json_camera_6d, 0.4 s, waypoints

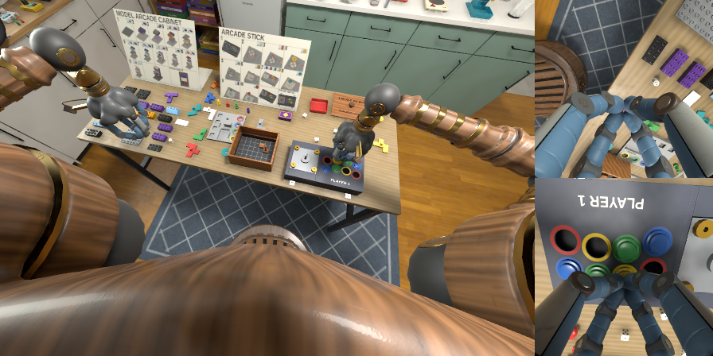R 304 -93 735, -1 41 91, -55 -76 34, 7, tips 0 -13 179, 13 0 179, 0 13 179, -12 0 179. L -463 -169 655, 0 41 91, -89 -41 18, 5, tips 0 12 178, 13 0 177, 0 -12 178, -11 0 178. Base. Camera 1521, 1 -41 -91
{"right": {"position": [0.304, -0.093, 0.735], "rotation": [-0.834, 0.501, -0.233, -0.552, -0.762, 0.339], "gripper": 0.007, "thumb": [0.000, -0.013, 0.179], "index": [0.013, 0.000, 0.179], "middle": [0.000, 0.013, 0.179], "ring": [-0.012, 0.000, 0.179]}, "left": {"position": [-0.463, -0.169, 0.655], "rotation": [-0.450, 0.815, -0.365, -0.893, -0.412, 0.180], "gripper": 0.005, "thumb": [0.000, 0.012, 0.178], "index": [0.013, 0.000, 0.177], "middle": [0.000, -0.012, 0.178], "ring": [-0.011, 0.000, 0.178]}, "base": [0.000, 0.000, 0.000]}

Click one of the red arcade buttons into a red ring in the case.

{"right": {"position": [0.340, -0.140, 0.748], "rotation": [-0.834, 0.501, -0.232, -0.552, -0.762, 0.338], "gripper": 0.034, "thumb": [0.000, -0.029, 0.179], "index": [0.028, 0.000, 0.179], "middle": [0.000, 0.029, 0.179], "ring": [-0.029, 0.000, 0.179]}, "left": {"position": [-0.463, -0.169, 0.655], "rotation": [-0.449, 0.816, -0.364, -0.893, -0.412, 0.180], "gripper": 0.000, "thumb": [0.000, 0.010, 0.177], "index": [0.010, 0.000, 0.177], "middle": [0.000, -0.009, 0.177], "ring": [-0.008, 0.000, 0.176]}, "base": [0.000, 0.000, 0.000]}
